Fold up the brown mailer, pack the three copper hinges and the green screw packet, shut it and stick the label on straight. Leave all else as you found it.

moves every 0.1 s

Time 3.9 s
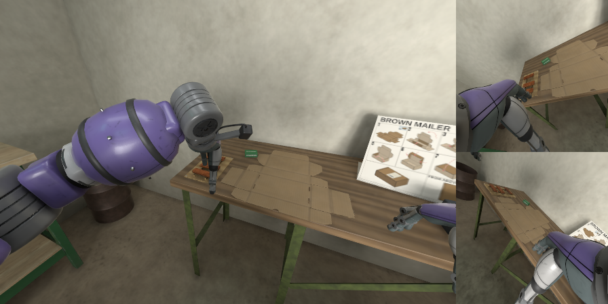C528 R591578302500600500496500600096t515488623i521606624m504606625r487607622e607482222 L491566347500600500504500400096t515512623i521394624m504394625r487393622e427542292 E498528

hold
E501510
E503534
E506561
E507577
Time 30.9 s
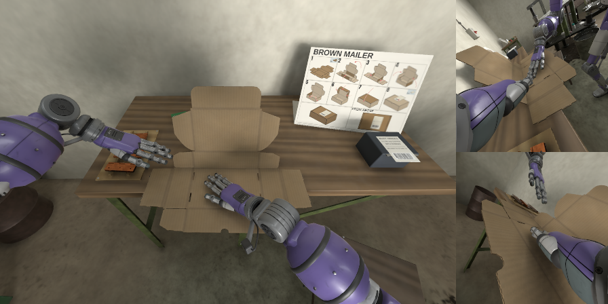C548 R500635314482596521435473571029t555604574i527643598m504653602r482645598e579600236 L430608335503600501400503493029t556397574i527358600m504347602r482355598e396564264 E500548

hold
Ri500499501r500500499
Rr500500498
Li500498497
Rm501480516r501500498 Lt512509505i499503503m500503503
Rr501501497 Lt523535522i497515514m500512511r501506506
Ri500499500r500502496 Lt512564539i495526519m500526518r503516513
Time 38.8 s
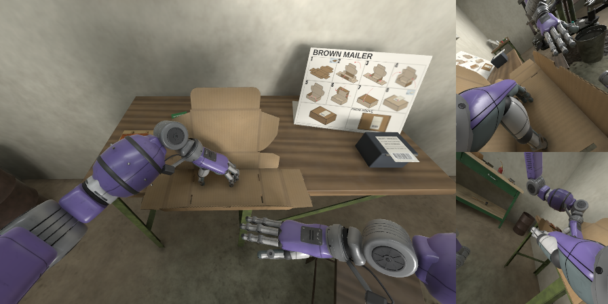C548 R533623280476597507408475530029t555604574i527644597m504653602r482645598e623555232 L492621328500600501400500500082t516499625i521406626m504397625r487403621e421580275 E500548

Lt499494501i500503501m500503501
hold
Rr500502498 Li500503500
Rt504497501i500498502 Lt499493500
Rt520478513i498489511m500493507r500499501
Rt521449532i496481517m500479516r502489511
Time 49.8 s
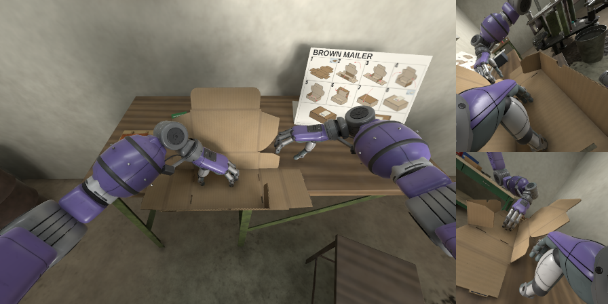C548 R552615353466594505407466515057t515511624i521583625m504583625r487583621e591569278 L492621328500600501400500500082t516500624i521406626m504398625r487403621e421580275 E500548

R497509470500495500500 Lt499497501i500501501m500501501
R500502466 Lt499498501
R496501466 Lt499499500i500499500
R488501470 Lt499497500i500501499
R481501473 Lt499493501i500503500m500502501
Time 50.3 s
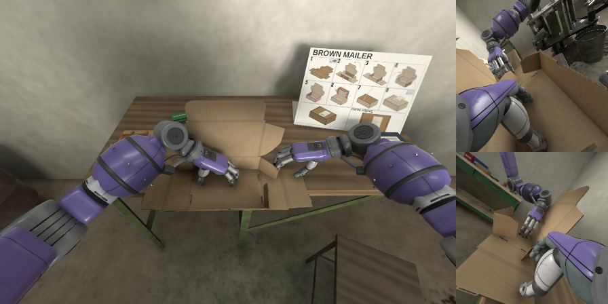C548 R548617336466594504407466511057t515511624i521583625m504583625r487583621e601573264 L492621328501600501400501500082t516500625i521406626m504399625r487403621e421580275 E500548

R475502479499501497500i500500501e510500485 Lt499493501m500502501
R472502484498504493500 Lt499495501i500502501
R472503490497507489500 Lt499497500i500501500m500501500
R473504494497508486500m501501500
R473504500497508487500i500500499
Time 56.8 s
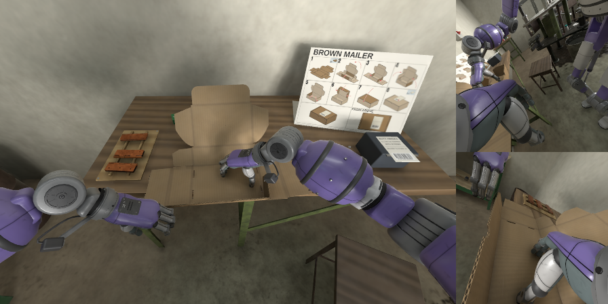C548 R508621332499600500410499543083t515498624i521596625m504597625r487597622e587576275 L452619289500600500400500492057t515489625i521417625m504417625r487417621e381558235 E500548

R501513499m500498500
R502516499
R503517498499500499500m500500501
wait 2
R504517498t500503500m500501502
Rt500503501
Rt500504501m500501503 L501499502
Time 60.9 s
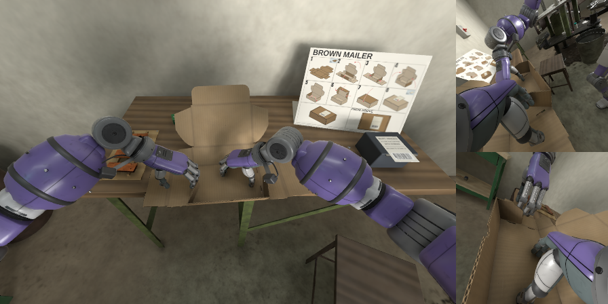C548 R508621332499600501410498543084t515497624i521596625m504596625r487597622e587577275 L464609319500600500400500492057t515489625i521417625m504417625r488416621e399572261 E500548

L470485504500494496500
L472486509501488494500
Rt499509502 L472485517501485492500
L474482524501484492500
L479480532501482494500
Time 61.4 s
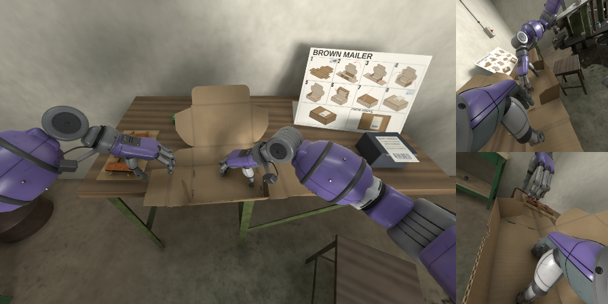C548 R508621332499600501410498543084t515497625i521596625m504596626r487597622e587577275 L449600325511599503405511472057t515489625i521417625m504417625r488416621e391566255 E500548

Rm500503501 L486478537501482497500
L491477542500483499500
L494476546500484500500
L496476547500485501500
L497476547500484501500
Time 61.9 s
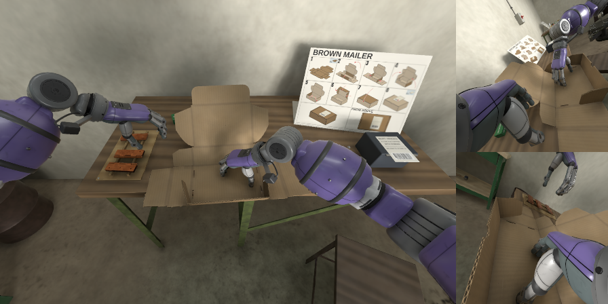C548 R508621332499600501410499543083t515498625i521596625m504596625r487597622e587577275 L444587346512599507418514445057t515489625i521417625m504417625r488416621e396563266 E500548

Rt499509500m500502501 L500478548501484500500e516487531
Re501502498 L503481550501484500500
L507486552500486501500
L510490553500488501500
L514493553501489501500
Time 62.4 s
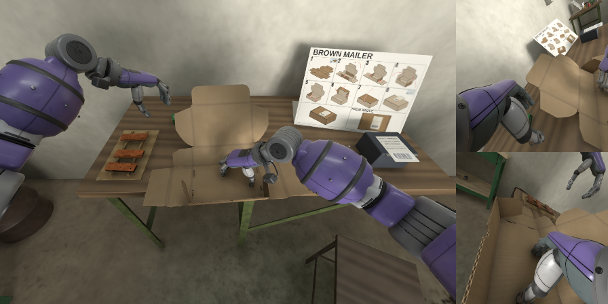C548 R508621332499600501410499543084t515497624i521596625m504597625r487597622e587576275 L446577372510599509435513425057t515489625i521417625m504417625r488416621e408556284 E500548

L516495551501490501500
Rm499502502 L519498543501492501500
L522500532501493501500
L529502519
Rt499510502m499501502 L537503511
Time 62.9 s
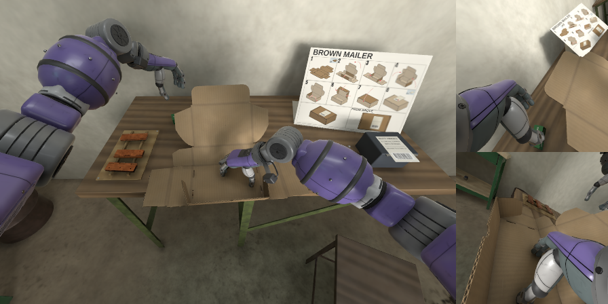C548 R508621332499600501410498543084t515497624i521596625m504596625r487597622e587576275 L457575391508599511446513417057t515489625i521417625m504417625r488416621e426548297 E500548

L540504504500500500500
L538502501
L526498494
L515494485
L506489475
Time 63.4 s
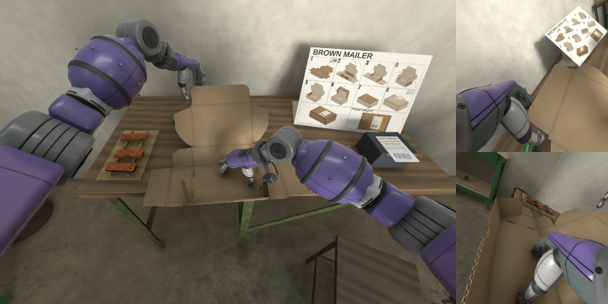C548 R508621332499600501410498543084t515498625i521596625m504596625r487597622e587576275 L472574388508599511446514417057t515489625i521417625m504417625r488416621e430550297 E500548

L503485467e473508487
Rm498502501 L502483462
L503484461
Rt499510500 L503487461
L503488461
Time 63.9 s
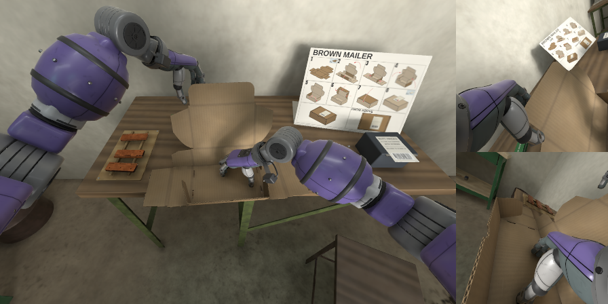C548 R508621332499600501410499543084t515497625i521596625m504596625r487597622e587576276 L475566368508599512446514417057t515489625i521417625m504417625r488416621e417555290 E500548

L503491460
Rt499511501m499501502 L503494459
L502495459
L502496462
L502498477
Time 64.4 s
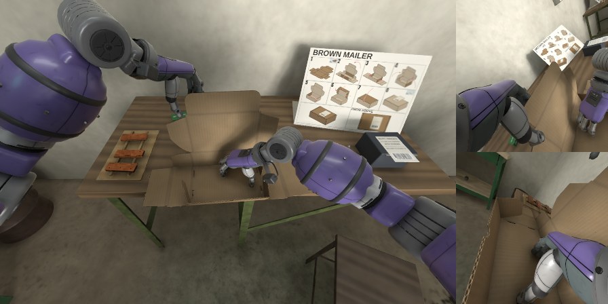C548 R508621332499600501410498543084t515497624i521596625m504596625r487597622e587576275 L476561346508599512446514417057t515489625i521417625m504417625r488416621e408557283 E500548

L501500493
Rt499511502
hold
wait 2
Rm500501501
L500501503
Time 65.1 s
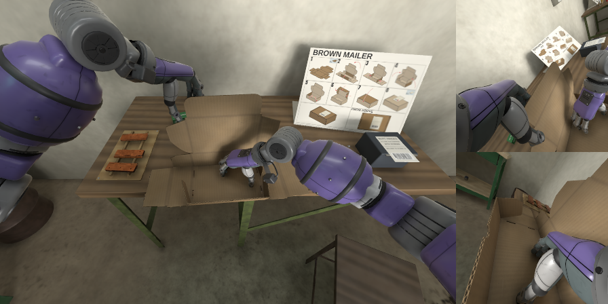C548 R508621332499600501410498543084t515498625i521596625m504596625r487597622e587576275 L476561344508599511446514417057t515489625i521417625m504417625r488416621e408557283 E500548

Rt499511501
hold
hold
L499502516
Rm499500502 L499504530501500501500
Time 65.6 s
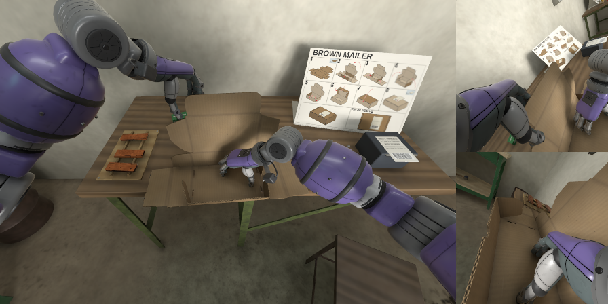C548 R508621332499600501410499543084t515498625i521596625m504597625r487597622e587576276 L476561348508599511446514417057t515489625i521417625m504417625r488416621e409557283 E500548

L498505537
L497505536
L497505530
L498506527
L498507524
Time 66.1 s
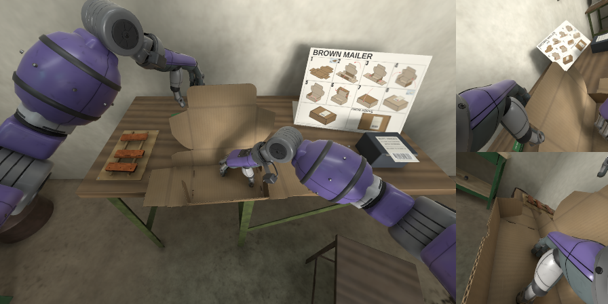C548 R508621332499600501410499543084t515497625i521596625m504596625r487597622e587576275 L475563363507599512446514417057t515489625i521417625m504417625r488416621e415555289 E500548

L498507523
L495507521
Rt499510501 L491505518501501499500
L479504511502505498500
L466504506502508498500
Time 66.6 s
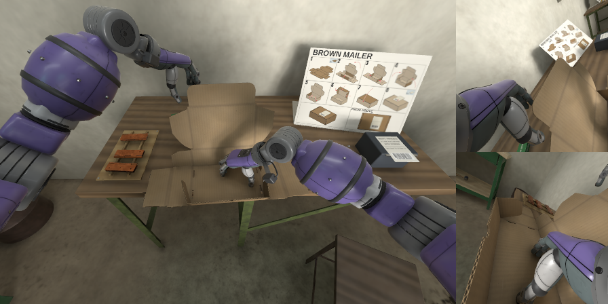C548 R508621332499600501410498543084t515498625i521596625m504596625r487597622e587576275 L468566371509599513442516420057t515489625i521417625m504417625r488416621e416554290 E500548

L456506502503511497500
L452509501504512497500
L452516498504514497500
L455524495503517496500
L462532492502518496500
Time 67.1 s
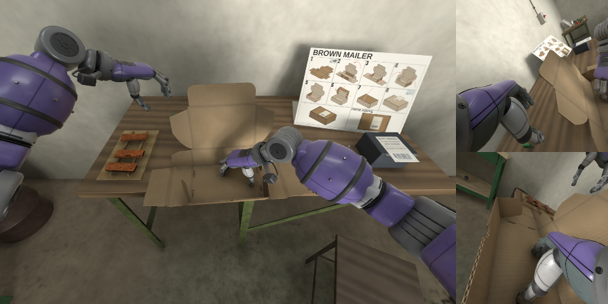C548 R508621332499600501410498543084t515497624i521596625m504596625r487597622e587576275 L445573369520597516425525439057t515489625i521417625m504417625r488416621e406557281 E500548

L469537489503517496500
L480542486503517497500
L487547485502517497500
L494549484501516496500
L498545484501514496500
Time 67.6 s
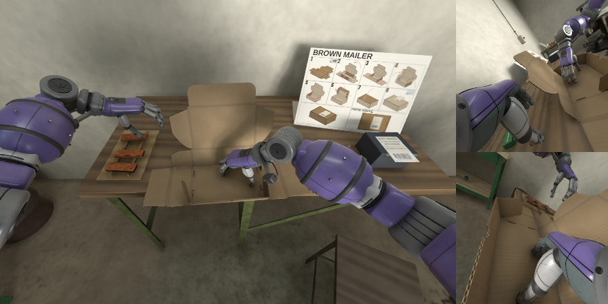C548 R508621332499600501410498543084t515497624i521596625m504596625r487597622e587576275 L437596360531594512413533465057t515489625i521417625m504417625r488416621e406564277 E500548

Rt498510500 L499530490501509498500
L500512497
hold
L500501502
L501503502
Rt498510501 L506516501499501501500e502502500
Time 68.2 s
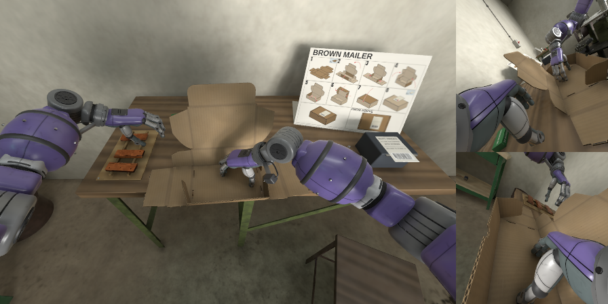C548 R508621332499600501410498543084t515497624i521596625m504596625r487597622e587576275 L437601357533594512411535470057t515489625i521417625m504417625r488416621e408567276 E500548

Rm499500501 L512529499499503501500
L515532496499503500500
L515529494500503500500
Rt498511502 L515524491500504500500
L513519487500504500500
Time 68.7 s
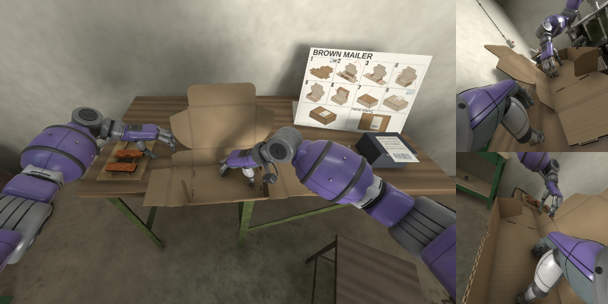C548 R508621332499600501410498543084t515497624i521596625m504596625r487597622e587576275 L445615354533594509409534475057t515489625i521417625m504417625r488416621e411572275 E500548

L508511480500504500500
Rm499500502 L502505473499504500500
L502501469
Rt499511501 L505501470i500501500
L512501473
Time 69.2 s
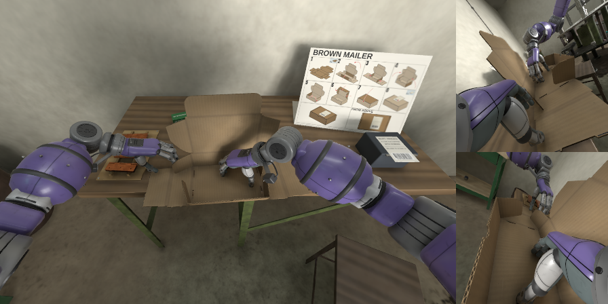C548 R508621332499600501410499543084t515497625i521596625m504596625r487597622e587576275 L448617340533594507408533479057t515489625i521417625m504417625r488416621e405577263 E500548

Rm500500502 L518501476e489504478
L525501482i501500500e494504485
L529501487
L532502493
L532501498500501500500
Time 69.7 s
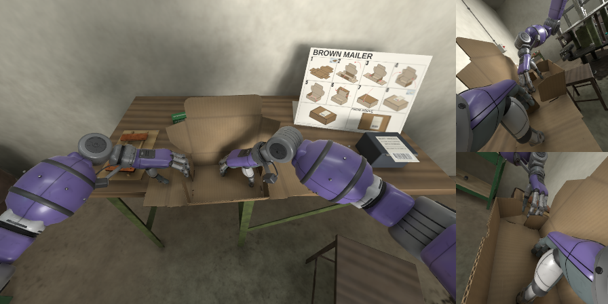C548 R508621332499600501410498543084t515497624i521596625m504596625r487597622e587576275 L461617330533594507408534479056t515489625i521418625m504418625r488416621e403580255 E500548

L531501506
L529501511
L519502509
hold
hold
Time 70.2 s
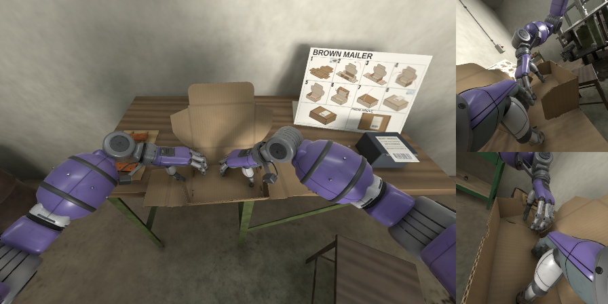C548 R508621332499600501410498543084t515497624i521596625m504596625r487597622e587576275 L472617333533594507408533480057t515489625i521418625m504417625r488417621e408583259 E500548

Rt498511501m499500501 L499501502
hold
Lr499499500
hold
hold
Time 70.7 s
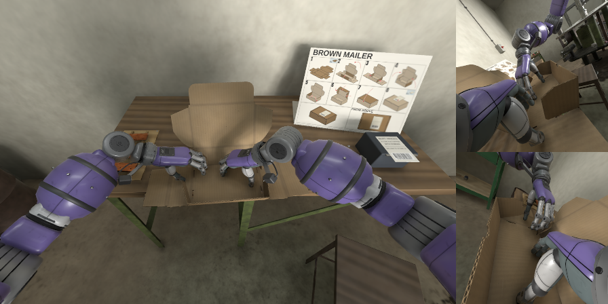C548 R508621332499600501410499543084t515497624i521596625m504596625r487597622e587576276 L472617333533594507408534480057t515489625i521418625m504417625r487416621e408583259 E500548

Rm499499502
L500502501
hold
hold
hold
L487493497500499500500r501500501
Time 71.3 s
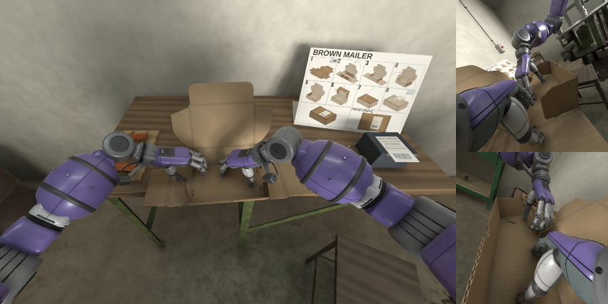C548 R508621332499600501410498543084t515497624i521596625m504596625r487597622e587576275 L472617332533594507408534480057t515489625i521418625m504417625r487416621e408583259 E500548

L475485493500499499500
L469483493
R503515499t498508501i500503500m499502501r500503500 L469487494499499499500
R503503499t499501501i500508500m499509502r500508500 L467493488500496498500r500500499
R502488498499501499500t499498500i500509499m500513501 L462499478501494496500
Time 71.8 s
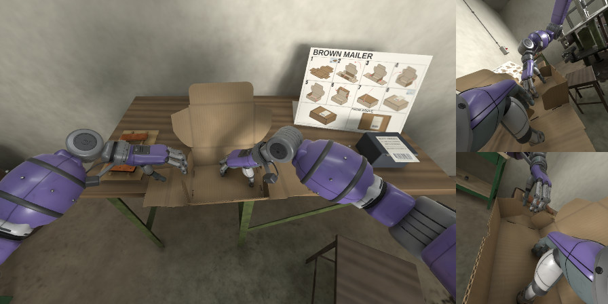C548 R509621332499600500410499543084t514500625i521600625m504598626r487600622e587576275 L457610327534593509410535476057t515489625i521418625m504417625r488416622e398578250 E500548

R496470492501505502500t500493499m499513500r500507500 L459505470502492495500
R492458486502509504500t501491498m500504498 L458509466502491494500
R495463482502511504500t501492498m501499499 L460514462502489493500
R499476483502512503500m501497500 L464518463503487492500
R501486483501515502500 L467522464503486492500e503501445
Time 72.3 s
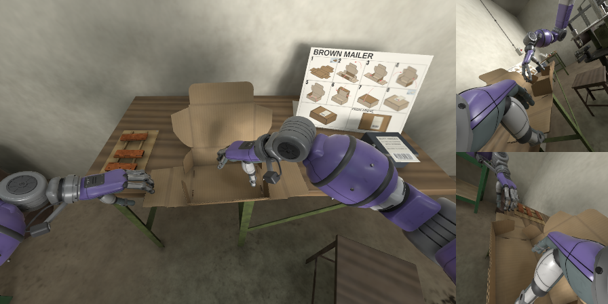C548 R507605325495600504418493556096t515489623i521602625m504608625r487607622e592574273 L436615310543588520420547463057t515489625i521418625m504417625r488416621e390574222 E500548

R502494483501517501500m500499500 L472524468503487493500
R504498483501518501500 L480527475503490495500
R505501483501518501500 L488532482502493496500
R504504484500519501500 L496541488502494495500
R502508486500519501500 L502546492503495496500
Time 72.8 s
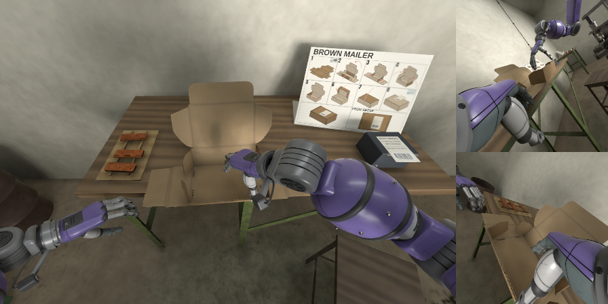C548 R509603316494600508441490580096t515488623i521602625m504607625r487607622e593580265 L427630298547582533433558453057t515489625i521418625m504417625r488416621e399581206 E500548

R502515489499516499500 L505541496502496497500e522520503
R502522491496514498500 L508532499501497498500e516515505
R500530495494512497500 L512518506501498499500e511511506
R498535497494511497500 L519508512e508508507
R498529499496508498500 L525501517
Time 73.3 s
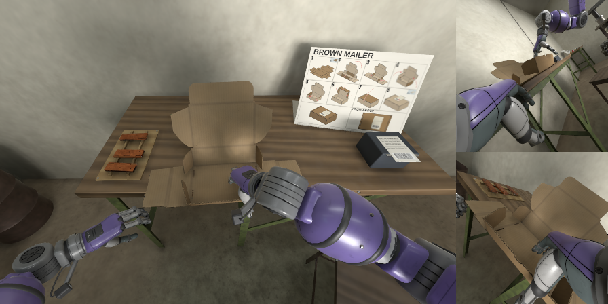C548 R509616312499600502463498593096t515488623i521602625m504607625r487607622e587587260 L433643300548579538438562451057t515489625i521418625m504417625r488416621e407589209 E500548

R499520500498504499500 L527498519
R499516500 L518498513
R500513500
R500511499 L501500500
hold
